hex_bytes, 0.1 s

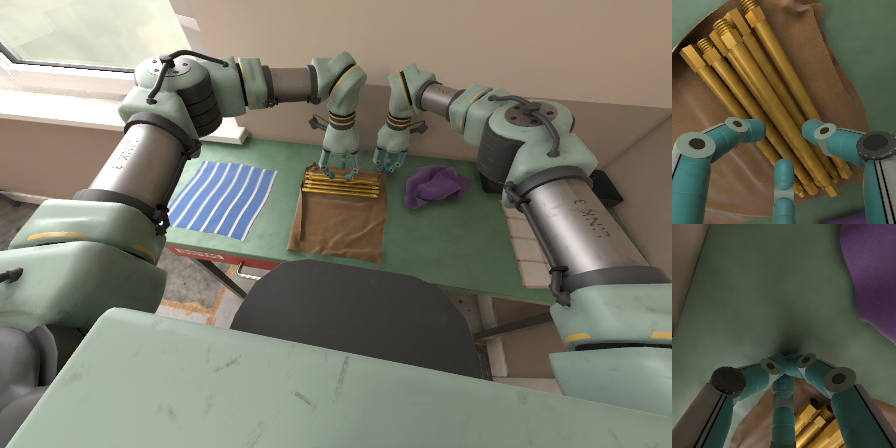R 157 484 537, 0 100 3, -15 3 -99, 0, tips 0 -5 148, 5 4 147, -9 4 148. L 14 446 476, 0 100 0, 14 0 99, 35, tips 0 26 147, 22 -13 147, -22 -13 147. Base. Head 10 56. Camera 1243, 0 83 56, 100 0 0

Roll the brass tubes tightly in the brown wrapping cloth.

800800800800800800A7A8008008008008008008008008007FE7FB849800800800C06800800800800800800800800800800800800800800
